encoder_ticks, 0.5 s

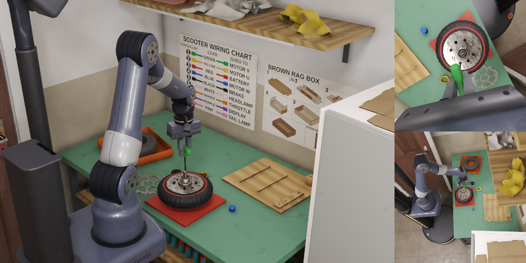R joints -19 30 97 0 53 126, 448 134 188, 1 0 -100, -95 30 -1, 15. Torso joints 552. Base. Camera -595 -1011 1060, 62 64 -45, 72 -70 -1
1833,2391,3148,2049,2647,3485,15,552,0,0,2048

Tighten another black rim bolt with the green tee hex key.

1833,2388,3152,2052,2649,2716,0,552,0,0,2048
